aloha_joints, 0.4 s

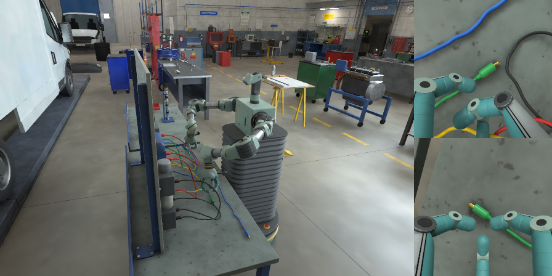R joints 83 39 -104 113 -148 118 127, 434 -255 51, 0 -36 -93, 0 93 -36, 22, tips 0 -19 132, 17 9 132, -16 9 132. L joints 93 50 -118 113 -140 102 125, 436 348 50, 0 36 -93, 1 93 36, 28, tips 0 -28 103, 17 -9 133, -17 -10 132. Torso joints 311. Base. Camera 829 1521 973, -27 -87 -42, -96 29 1
[1.615, 0.868, -2.058, 1.971, -2.444, 1.777, 2.181, 0.20, 0.000, -0.028, 0.103, 0.017, -0.009, 0.133, -0.017, -0.010, 0.132, 1.443, 0.681, -1.813, 1.975, -2.576, 2.062, 2.222, 0.16, 0.000, -0.019, 0.132, 0.017, 0.009, 0.132, -0.016, 0.009, 0.132, 0.311, 0.000, 0.000, 0.000]

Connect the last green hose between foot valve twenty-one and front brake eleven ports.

[1.615, 0.869, -2.058, 1.971, -2.444, 1.777, 2.181, 0.20, 0.000, -0.028, 0.103, 0.017, -0.009, 0.133, -0.017, -0.010, 0.133, 1.443, 0.681, -1.813, 1.975, -2.576, 2.062, 2.222, 0.09, 0.000, 0.006, 0.129, 0.017, 0.009, 0.132, -0.017, 0.010, 0.132, 0.311, 0.000, 0.000, 0.000]
